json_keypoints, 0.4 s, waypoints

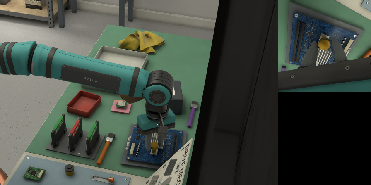R 854 123 64, 0 -1 -100, -77 -64 1, 33. Camera 1079 -896 1056, -21 77 -60, 96 29 3
{"arm": {"points": [854.1, 123.6, 183.7, 873.9, 139.9, 63.5, 833.4, 106.0, 63.9]}}

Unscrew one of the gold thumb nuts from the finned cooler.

{"arm": {"points": [854.1, 122.5, 183.9, 879.2, 116.1, 63.8, 827.9, 128.9, 64.1]}}
